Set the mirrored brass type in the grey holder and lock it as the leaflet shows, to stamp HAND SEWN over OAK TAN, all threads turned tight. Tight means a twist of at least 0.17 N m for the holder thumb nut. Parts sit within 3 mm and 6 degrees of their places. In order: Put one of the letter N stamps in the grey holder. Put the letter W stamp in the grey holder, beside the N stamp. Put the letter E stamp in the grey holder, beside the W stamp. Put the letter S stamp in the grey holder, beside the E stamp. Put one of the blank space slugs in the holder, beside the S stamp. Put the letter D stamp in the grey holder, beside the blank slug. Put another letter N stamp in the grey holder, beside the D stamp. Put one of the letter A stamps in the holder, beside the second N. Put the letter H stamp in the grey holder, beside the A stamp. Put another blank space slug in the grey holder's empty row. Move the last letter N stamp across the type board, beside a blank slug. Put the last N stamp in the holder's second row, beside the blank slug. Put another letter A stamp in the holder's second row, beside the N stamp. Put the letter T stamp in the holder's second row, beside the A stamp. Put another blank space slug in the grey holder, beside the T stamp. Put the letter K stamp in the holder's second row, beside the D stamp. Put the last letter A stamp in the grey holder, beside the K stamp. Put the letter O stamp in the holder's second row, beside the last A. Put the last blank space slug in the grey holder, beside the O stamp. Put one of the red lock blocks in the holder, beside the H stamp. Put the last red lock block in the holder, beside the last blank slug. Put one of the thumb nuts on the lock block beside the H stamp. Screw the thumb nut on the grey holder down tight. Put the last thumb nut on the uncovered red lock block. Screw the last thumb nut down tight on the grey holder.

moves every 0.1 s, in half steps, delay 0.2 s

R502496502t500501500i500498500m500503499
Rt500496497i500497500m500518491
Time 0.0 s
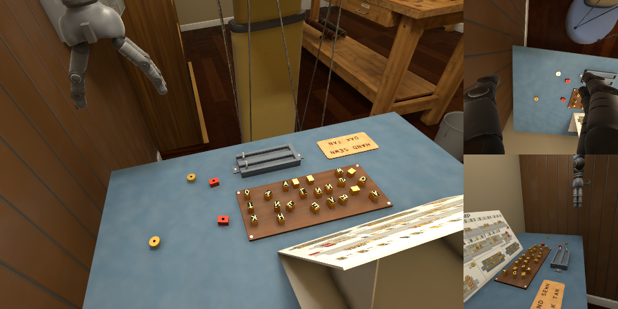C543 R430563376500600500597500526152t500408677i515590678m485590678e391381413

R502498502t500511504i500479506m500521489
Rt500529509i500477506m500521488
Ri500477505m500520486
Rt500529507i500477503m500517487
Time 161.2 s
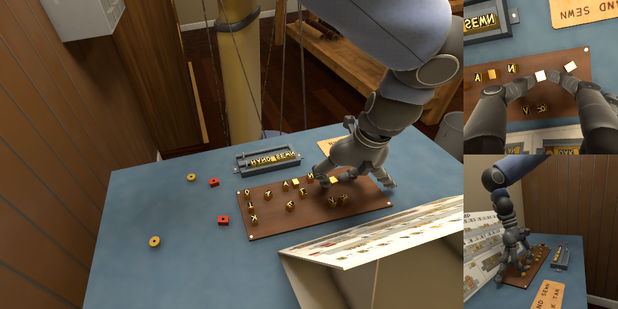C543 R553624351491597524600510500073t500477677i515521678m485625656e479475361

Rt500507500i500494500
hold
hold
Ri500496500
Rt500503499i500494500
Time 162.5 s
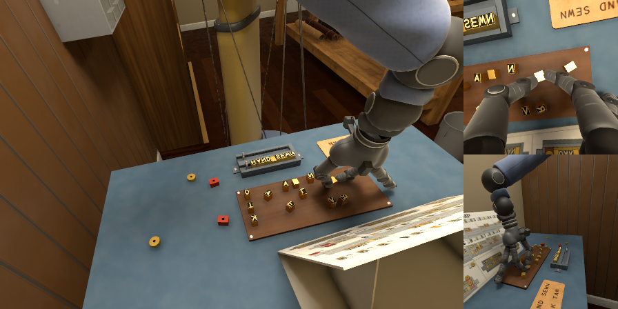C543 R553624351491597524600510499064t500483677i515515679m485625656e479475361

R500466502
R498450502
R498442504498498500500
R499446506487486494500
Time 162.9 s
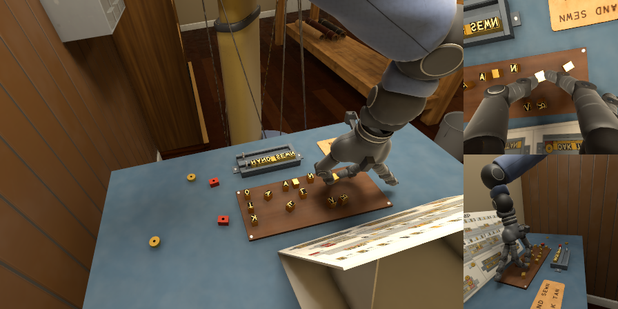C543 R553620351491597524600510499064t500484676i515516678m485625656e479472361

R499462508477474487500
R497476512472468483500
R496486514468466480500
R497492512469464476500
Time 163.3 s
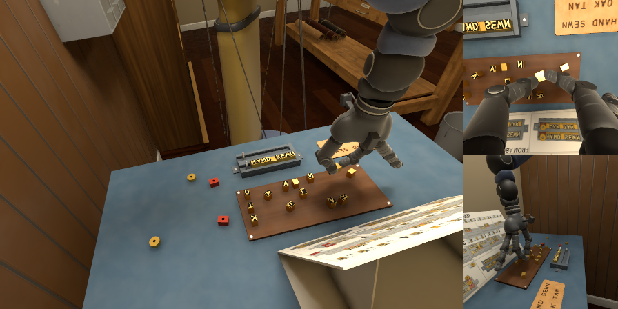C543 R553610351494599511599505512064t500484676i515516678m485625656e478456361

R497496512469462472500
R495496511471462470500
R493496511474464469500
R493498507476464467500
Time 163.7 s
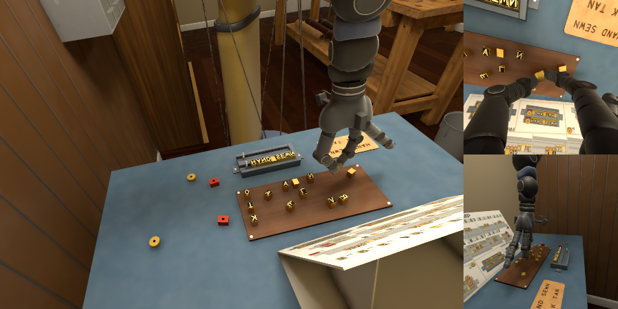C543 R553610353511599489592495539064t500484676i515516678m485625656e478438363

R493498507478464465500
R493500505480464463500
R494500503480464461500
R491502505483464460500
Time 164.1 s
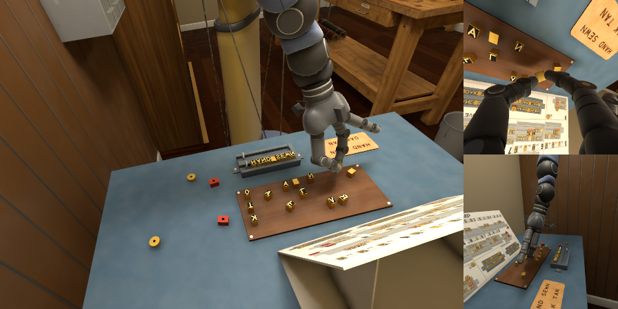C543 R553609354537591479576484564064t500484676i515516678m485625656e477430365

R492502503485464460500
R494506503488464462500
R496508503492468465500
R496512503494474469500
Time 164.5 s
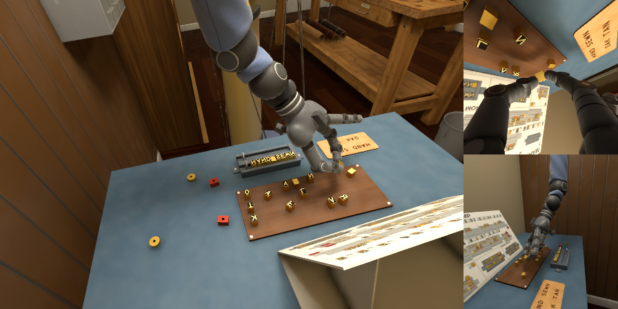C543 R552610355565574484550475583064t500484676i515516678m485625656e476436364

R496514503495480475500
R496522503498486484500
R498530504499492490500
R500532504
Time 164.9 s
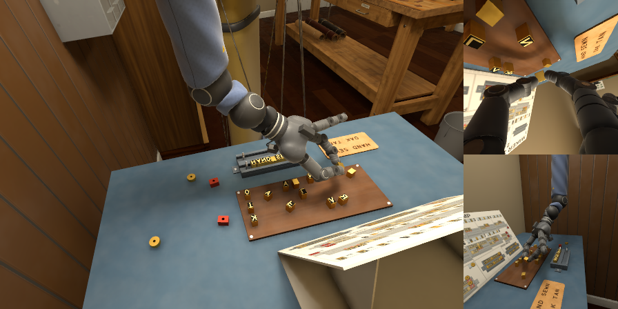C543 R552612355580560495529470591064t500484676i515516678m485625656e474449363

R500528502
R500520502
R500514502
R498510504
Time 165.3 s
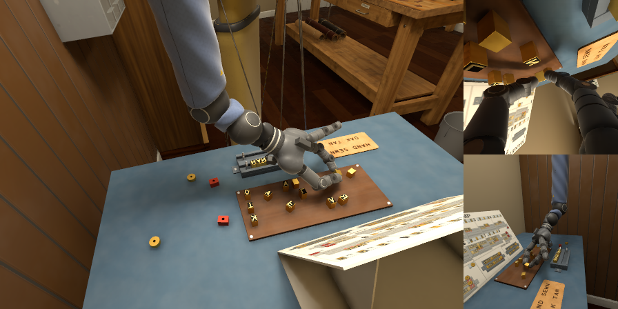C543 R552619355582557497525469592064t500484676i515516678m485625656e473459363

R498504502
hold
hold
hold
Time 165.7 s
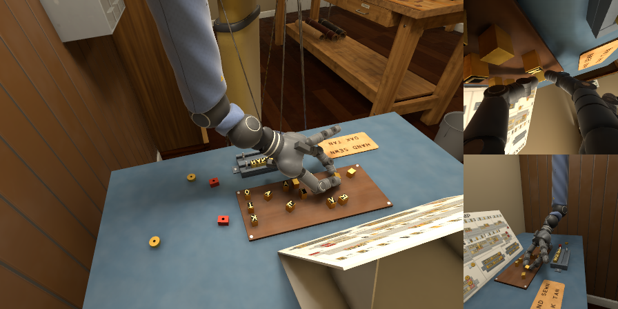C543 R552622355582557496526469592064t500484676i515516678m485625656e472462363

R498498504
R498500504
R496500502
R496500502
R494500501
R494500501
